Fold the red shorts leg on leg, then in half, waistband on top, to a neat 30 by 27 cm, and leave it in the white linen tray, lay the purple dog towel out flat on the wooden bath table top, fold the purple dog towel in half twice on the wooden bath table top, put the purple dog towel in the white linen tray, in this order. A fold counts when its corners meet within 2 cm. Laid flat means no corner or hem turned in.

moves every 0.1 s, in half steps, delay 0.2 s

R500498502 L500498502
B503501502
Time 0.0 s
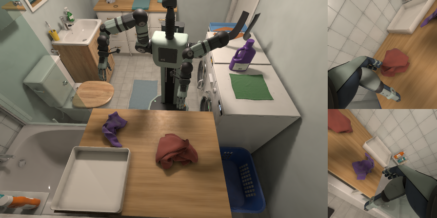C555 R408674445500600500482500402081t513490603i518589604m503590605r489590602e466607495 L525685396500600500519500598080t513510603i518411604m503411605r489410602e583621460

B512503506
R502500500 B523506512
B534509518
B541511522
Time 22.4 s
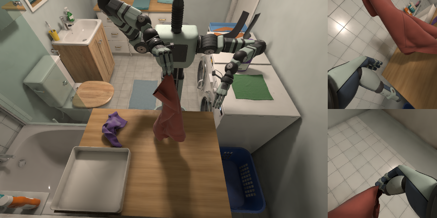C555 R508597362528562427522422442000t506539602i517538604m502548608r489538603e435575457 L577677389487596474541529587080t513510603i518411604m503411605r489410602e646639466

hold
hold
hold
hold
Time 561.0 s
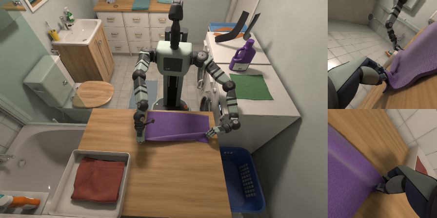C555 R466744358500599516497516401000t511535605i518543606m503541606r489538602e460677443 L576744367432570477566571523000t515464604i519456606m502459605r489462602e619705447

R500500498498500500500e522524497 L496500486
R498502500 L499500490
R498502502 L497498496
L498498500
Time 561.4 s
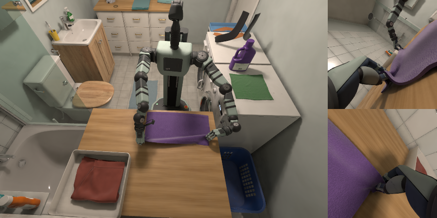C555 R466745357500599516497516401000t511535605i518543606m503541606r489538602e463680442 L576745363432570477566571523000t515464604i519456606m502459605r489462602e614708445

hold
R497500506
hold
hold
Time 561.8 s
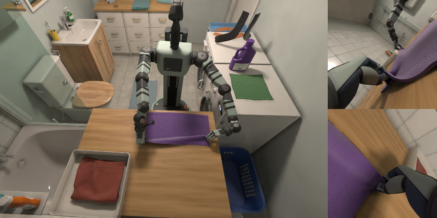C555 R466745356500599515497515401000t511535605i518543606m503541606r489538602e464681442 L576745363432570477566571523000t515464604i519456606m502459605r489462602e612709444

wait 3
R499498508
hold
R497498508
hold
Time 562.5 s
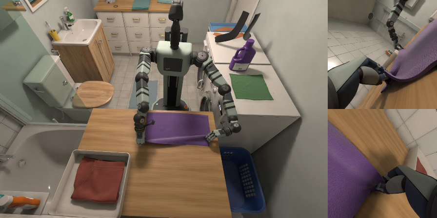C555 R466745356500599515497515401000t511535605i518543606m503541606r489538602e464681442 L576745363432570477566571523000t515464604i519456606m502459605r489462602e612709444

hold
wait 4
Li498508496m501492500r501491500
Li498491501m501491500
Li498491501m501491500r501491500
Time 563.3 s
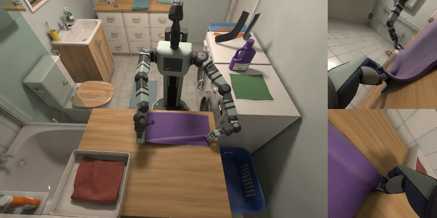C555 R466745356500599515497515401000t511535605i518543606m503541606r489538602e463680442 L576745363432570477566571523000t515463604i519455606m502458605r489460602e612709444

Li498491500m501490500r501490500
L497496505i499492499m501490499r500489500
Li500492498m501489499r500489500
Li500498499m500492500r499487501
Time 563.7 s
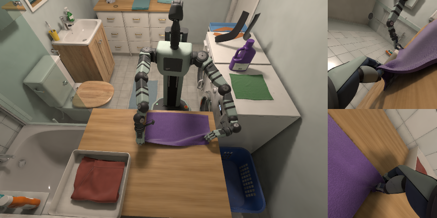C555 R466745356500599515497515401000t511535605i518543606m503541606r489538602e463680442 L576745363432570477566571523000t516442594i518431608m503442606r490449602e612709444

Li499505499r499488500
Li499509500
Li499510500
Li499510500
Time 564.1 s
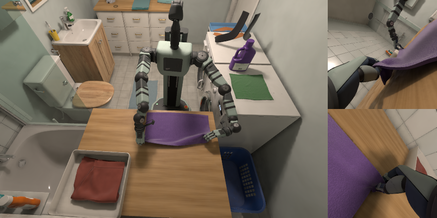C555 R466745356500599515497515401000t511535605i518543606m503541606r489538602e463680442 L576745363432570477566571523000t518433586i519422605m503433606r489433602e612709444

Lt499492490
hold
hold
Rt507536477i497477487m502490493r500503501 L499498504
